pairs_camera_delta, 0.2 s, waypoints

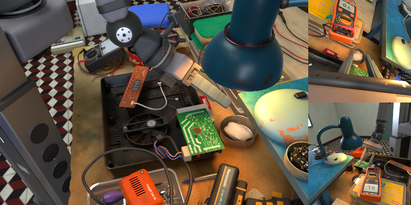R 153 -10 645, 77 49 41, 30 28 -91, 45. Camera 562, -9 -73 -68

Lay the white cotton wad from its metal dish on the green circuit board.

position x=+15 y=+14 z=+3 rotation rx=+6.4 ry=+7.6 rz=+9.4
